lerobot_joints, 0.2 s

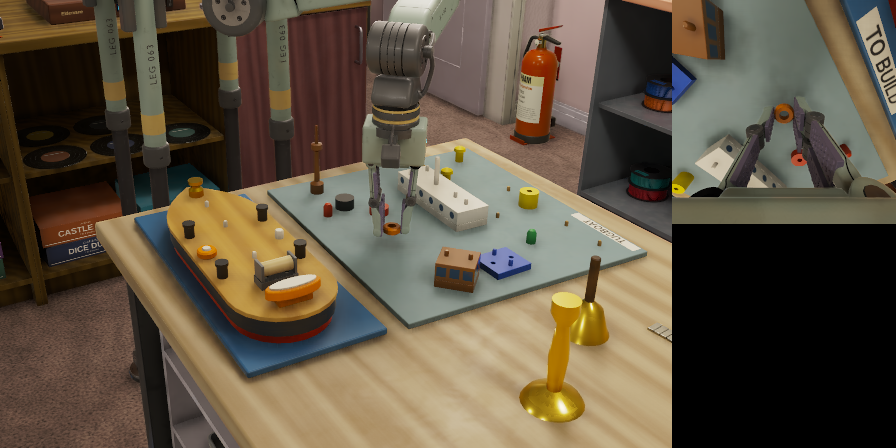R joints -48 104 96 101 78 81 -11, 737 -24 49, 0 0 -100, -65 -76 0, 24. Torso joints 583. Base. Camera 1593 -656 587, -75 47 -46, 53 85 0
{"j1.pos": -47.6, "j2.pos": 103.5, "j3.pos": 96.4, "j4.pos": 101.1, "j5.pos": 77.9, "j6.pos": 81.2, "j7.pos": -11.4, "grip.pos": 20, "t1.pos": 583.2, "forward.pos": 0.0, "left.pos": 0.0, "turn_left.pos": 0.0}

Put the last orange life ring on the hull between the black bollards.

{"j1.pos": -44.5, "j2.pos": 106.1, "j3.pos": 94.3, "j4.pos": 101.3, "j5.pos": 75.0, "j6.pos": 82.7, "j7.pos": -19.2, "grip.pos": 12, "t1.pos": 583.1, "forward.pos": 0.2, "left.pos": -0.1, "turn_left.pos": 0.0}
